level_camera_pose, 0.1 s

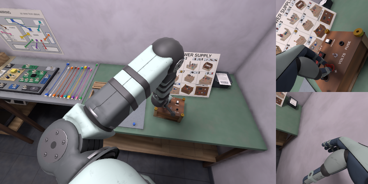R 520 215 -184, 0 100 0, 69 0 73, 81, tips 13 -10 103, 18 89 104, 3 90 105, -11 90 102. L 165 664 417, 2 100 3, -59 4 -81, 2, tips 14 -29 105, 13 -48 105, 5 -38 53, -9 -36 47. Base. Head 43 52. Camera 764, 0 79 62, 100 0 0
R630554204500600500569500573081t500500500i500500500m500500500r500500500 L541666354502600503441504419002t500500500i500500500m500500500r500500500 B500500500 E500500

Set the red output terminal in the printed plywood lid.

L541667354502600503441504419000t500487496i502515494
